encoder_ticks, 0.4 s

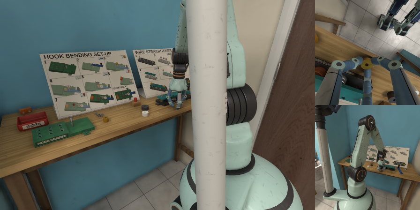R joints 39 9 128 11 34 -123, 263 -227 16, 1 -1 -100, 25 97 -1, 22, tips 0 -21 147, 16 9 146, -16 9 146. Torso joints 200. Base. Camera -162 439 364, 59 -70 -41, -76 -65 2
2488,2149,3509,2171,2439,653,22,0,-21,147,16,9,146,-16,9,146,200,0,0,2048

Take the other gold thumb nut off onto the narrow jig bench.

2488,2150,3509,2172,2439,652,33,0,-27,147,21,11,146,-21,11,147,200,0,0,2048
